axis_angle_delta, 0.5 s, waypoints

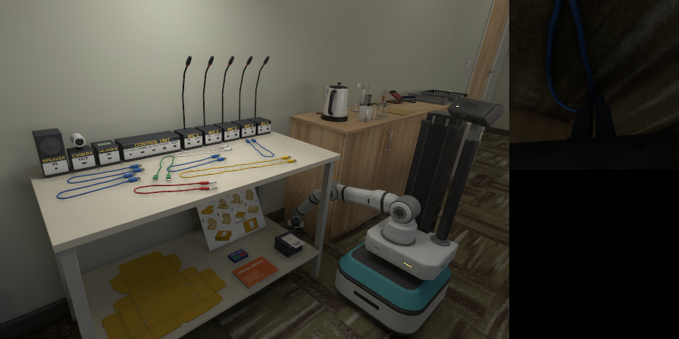R 15 -709 43, -30 -28 -91, 66 -75 1, 4. Base. Camera 1458 497 1301, -60 -70 -38, -77 64 3

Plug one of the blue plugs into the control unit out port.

position: 2.0 7.5 17.5; rotation: 0.64 -0.57 0.52 12.8; gripper: 0.0
base: 0.0 0.0 0.0
